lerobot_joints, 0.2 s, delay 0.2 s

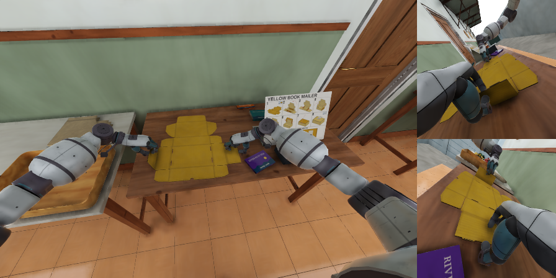R joints 50 48 -38 89 91 -60 -58, 684 -248 783, 5 14 -99, 32 94 15, 26, tips 24 26 133, 25 90 135, 8 54 93. L joints 64 48 -53 79 119 -65 -82, 706 225 828, 2 -36 -93, -5 93 -36, 0, tips 25 -45 132, 28 -65 132, 9 -55 85. Torso joints 494. Base. Head -9 47. Camera 185 -11 1460, 67 -10 -73, -15 -99 0
{"right_j1.pos": 50.1, "right_j2.pos": 47.5, "right_j3.pos": -38.4, "right_j4.pos": 89.4, "right_j5.pos": 91.1, "right_j6.pos": -59.6, "right_j7.pos": -58.1, "right_grip.pos": 21, "right_thumb_x.pos": 24.0, "right_thumb_y.pos": 26.3, "right_thumb_z.pos": 133.1, "right_index_x.pos": 25.1, "right_index_y.pos": 90.4, "right_index_z.pos": 135.4, "right_middle_x.pos": 8.4, "right_middle_y.pos": 54.2, "right_middle_z.pos": 92.8, "left_j1.pos": 63.9, "left_j2.pos": 47.9, "left_j3.pos": -52.7, "left_j4.pos": 78.5, "left_j5.pos": 118.9, "left_j6.pos": -65.0, "left_j7.pos": -82.4, "left_grip.pos": 0, "left_thumb_x.pos": 24.6, "left_thumb_y.pos": -44.6, "left_thumb_z.pos": 132.3, "left_index_x.pos": 28.4, "left_index_y.pos": -64.7, "left_index_z.pos": 131.5, "left_middle_x.pos": 8.6, "left_middle_y.pos": -55.2, "left_middle_z.pos": 84.5, "t1.pos": 493.8, "forward.pos": 0.0, "left.pos": 0.0, "turn_left.pos": 0.0, "pan.pos": -8.6, "tilt.pos": 47.1}

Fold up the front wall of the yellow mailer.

{"right_j1.pos": 49.7, "right_j2.pos": 48.1, "right_j3.pos": -37.6, "right_j4.pos": 88.9, "right_j5.pos": 92.3, "right_j6.pos": -59.9, "right_j7.pos": -59.4, "right_grip.pos": 24, "right_thumb_x.pos": 23.2, "right_thumb_y.pos": 23.7, "right_thumb_z.pos": 134.2, "right_index_x.pos": 25.1, "right_index_y.pos": 90.6, "right_index_z.pos": 135.4, "right_middle_x.pos": 8.4, "right_middle_y.pos": 54.2, "right_middle_z.pos": 93.4, "left_j1.pos": 63.7, "left_j2.pos": 47.8, "left_j3.pos": -52.4, "left_j4.pos": 78.2, "left_j5.pos": 119.4, "left_j6.pos": -65.3, "left_j7.pos": -82.8, "left_grip.pos": 0, "left_thumb_x.pos": 25.5, "left_thumb_y.pos": -57.5, "left_thumb_z.pos": 127.2, "left_index_x.pos": 29.4, "left_index_y.pos": -57.5, "left_index_z.pos": 129.6, "left_middle_x.pos": 8.6, "left_middle_y.pos": -54.7, "left_middle_z.pos": 85.0, "t1.pos": 493.6, "forward.pos": 0.0, "left.pos": 0.0, "turn_left.pos": 0.0, "pan.pos": -8.6, "tilt.pos": 47.1}
